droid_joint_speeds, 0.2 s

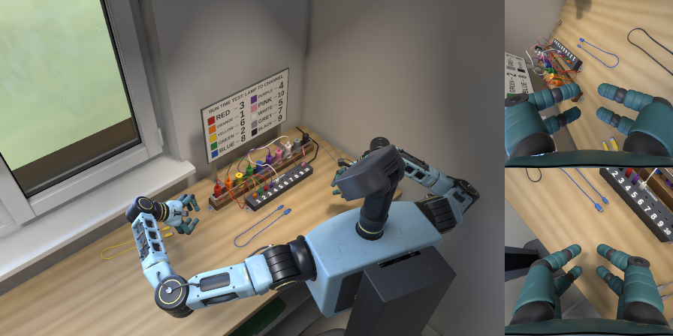R joints 32 57 -28 129 82 -85 74, 408 -145 167, 16 47 -87, 94 -33 0, 21, tips 19 -18 131, 19 19 131, -19 19 131, -19 -18 131. L joints 17 74 -10 85 126 -86 -41, 459 370 187, 16 -77 -61, -71 34 -61, 20, tips 19 18 109, 19 -18 109, -19 -18 109, -19 18 109. Torso joints 678. Base. Camera -456 485 1294, 67 -23 -70, -34 -94 -2

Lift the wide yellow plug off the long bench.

[0.00, 0.00, 0.00, 0.00, 0.00, 0.00, 0.00, 0.81, 0.000, 0.000, 0.000, 0.000, 0.000, 0.000, 0.000, 0.000, 0.000, 0.000, 0.000, 0.000, 0.94, -0.30, -0.64, -0.27, -1.24, -0.22, 0.99, 0.83, 0.000, 0.000, 0.000, 0.000, 0.000, 0.000, 0.000, 0.000, 0.000, 0.000, 0.000, 0.000, 0.000, 0.000, 0.000, 0.00]
